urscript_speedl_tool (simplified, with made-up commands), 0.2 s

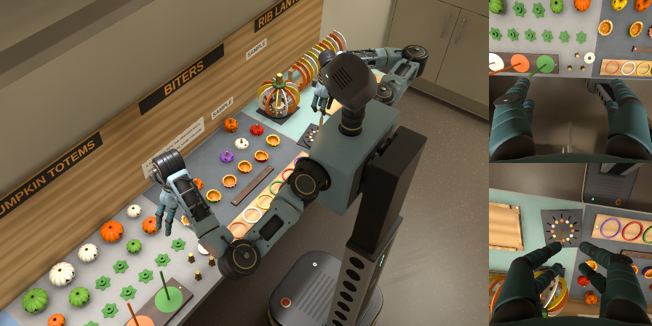R 284 1307 1435, 0 100 -1, -51 -1 -86, 24, tips 19 -20 131, 19 21 130, -19 21 130, -19 -21 131. L -212 1174 837, 0 100 1, 61 0 79, 112, tips 19 66 131, 19 -66 131, -19 -66 131, -19 66 131. Base. Camera 1514, -1 75 66, 100 2 0

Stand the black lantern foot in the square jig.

right: speedl(in_tool([0.030, -0.054, 0.031, -0.02, 0.00, -0.03]), a=5)
right: rq_move(195)
right: set_thumb([0.000, 0.000, 0.000])
right: set_index([0.000, -0.003, 0.005])
right: set_middle([0.000, -0.004, 0.005])
right: set_ring([0.000, 0.000, 0.000])
left: speedl(in_tool([0.000, 0.000, 0.000, 0.00, 0.00, 0.00]), a=5)
left: rq_move(0)
left: set_thumb([0.000, 0.000, 0.000])
left: set_index([0.000, 0.000, 0.000])
left: set_middle([0.000, 0.000, 0.000])
left: set_ring([0.000, 0.000, 0.000])
set_base([0.000, 0.000, 0.00])
